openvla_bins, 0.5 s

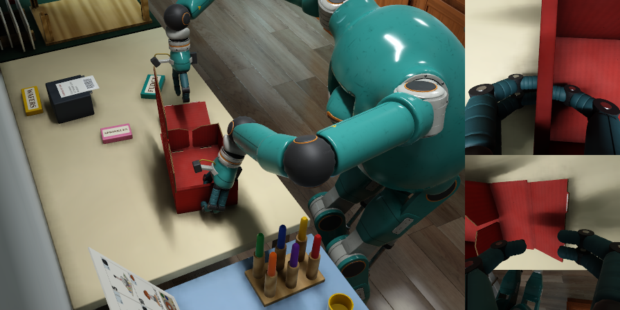R -142 -165 1603, 4 88 47, -23 -45 86, 38, tips 0 -29 130, 12 26 130, -12 26 130. L -67 126 1384, -39 76 51, -23 -62 75, 4, tips 0 13 129, 12 -8 130, -12 -8 130. Base. Camera 1039, 1 -74 -67

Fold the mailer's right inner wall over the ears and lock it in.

127 166 161 127 132 129 81 128 128 128 128 130 128 128 130 128 128 128 128 128 128 128 0 128 128 128 128 128 128 128 128 128 128 128 128
